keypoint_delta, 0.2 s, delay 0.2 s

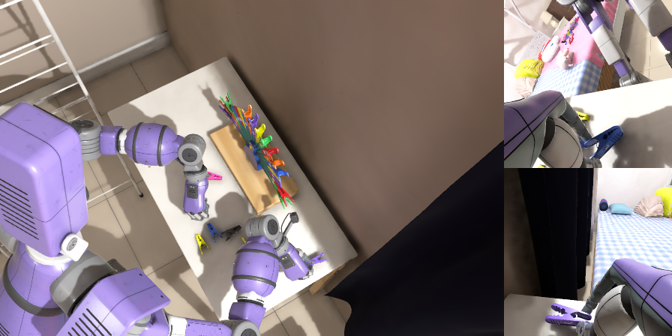R 199 1433 288, 47 87 17, 33 0 -94, 1, tips 15 34 123, 17 55 124, 6 43 71, -10 40 63. L -110 1430 446, 30 95 -7, 24 0 97, 12, tips 15 -28 124, 15 -66 126, 6 -44 74, -10 -40 66. Base. Camera 1462, 2 93 38, 100 -3 0

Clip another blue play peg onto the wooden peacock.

R515447489471506517477506530t502510497i501490496m500500495r500501495 L489447533510492525533492548t504469487i505531486m500500497r500500497 B500500500
